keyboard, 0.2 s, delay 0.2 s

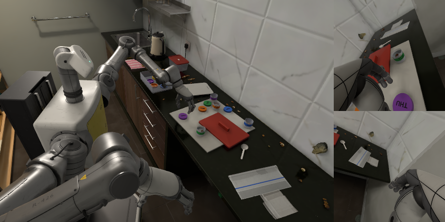R 12 539 297, 0 100 0, 100 0 0, 104, tips 9 -10 133, 25 112 135, 6 113 135, -11 113 131. L 136 779 1027, 2 100 -2, -82 3 57, 62, tips 12 -11 134, 26 -90 135, 6 -90 136, -11 -43 71. Base. Camera 855, 2 61 79, 100 -4 0

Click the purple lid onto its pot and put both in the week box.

L> f6
